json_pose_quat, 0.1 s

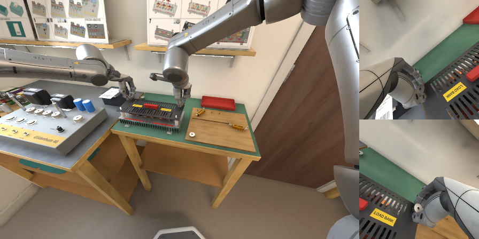R 632 -52 98, 0 0 -100, 92 -38 0, 19, tips 16 35 134, 25 70 135, 7 69 135, -11 44 67. L 717 211 99, 0 0 -100, -92 38 0, 17, tips 16 -35 134, 26 -68 135, 7 -68 135, -11 -44 66. Base. Head -5 41. Camera 140 -6 420, 75 -6 -65, -8 -100 0
{"right": {"position": [0.632, -0.052, 0.098], "rotation": [0.001, 0.831, 0.556, 0.001], "gripper": 0.019, "thumb": [0.016, 0.035, 0.134], "index": [0.025, 0.070, 0.135], "middle": [0.007, 0.069, 0.135], "ring": [-0.011, 0.044, 0.067]}, "left": {"position": [0.717, 0.211, 0.099], "rotation": [0.000, 0.556, -0.831, -0.002], "gripper": 0.017, "thumb": [0.016, -0.035, 0.134], "index": [0.026, -0.068, 0.135], "middle": [0.007, -0.068, 0.135], "ring": [-0.011, -0.044, 0.066]}, "base": [0.000, 0.000, 0.000], "head": [-0.082, 0.708]}

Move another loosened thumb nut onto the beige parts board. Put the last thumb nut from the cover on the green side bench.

{"right": {"position": [0.632, -0.052, 0.101], "rotation": [0.001, 0.821, 0.571, 0.001], "gripper": 0.004, "thumb": [0.017, 0.046, 0.130], "index": [0.025, 0.065, 0.134], "middle": [0.007, 0.063, 0.133], "ring": [-0.011, 0.044, 0.064]}, "left": {"position": [0.717, 0.211, 0.102], "rotation": [0.000, 0.572, -0.820, -0.001], "gripper": 0.003, "thumb": [0.017, -0.052, 0.128], "index": [0.024, -0.058, 0.133], "middle": [0.006, -0.060, 0.132], "ring": [-0.011, -0.045, 0.063]}}
